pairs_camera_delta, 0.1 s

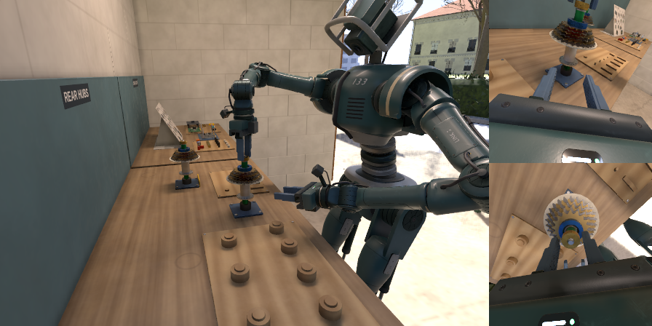R -1 -26 945, 2 96 28, 47 -26 85, 39. L 120 93 891, -79 -1 62, 60 -25 76, 48. Base. Camera 453, -2 -95 -30

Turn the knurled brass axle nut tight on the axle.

R: position x=+0 y=+1 z=+1 rotation rx=-0.3 ry=-29.3 rz=-8.6 | L: position x=+0 y=+0 z=+0
